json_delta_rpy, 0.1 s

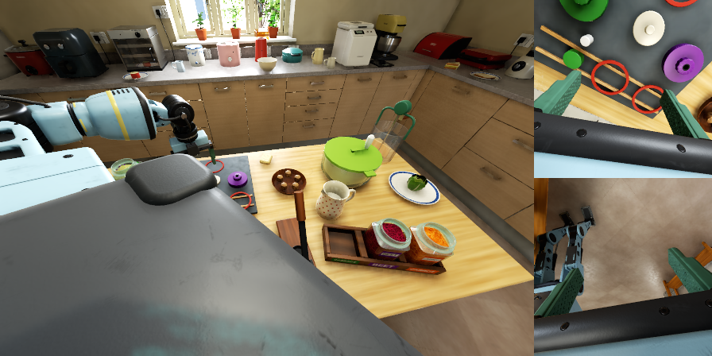R 285 -460 351, -23 0 -97, 0 -100 0, 110. L 297 565 182, 0 -1 -100, 95 -32 0, 102. Base. Head 42 46. Camera 104 54 620, 52 46 -72, 67 -74 0

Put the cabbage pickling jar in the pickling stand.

{"left": {"position": {"x": -13.6, "y": 19.7, "z": 0.5}, "rotation": {"roll": -0.1, "pitch": -0.1, "yaw": 0.7}}}
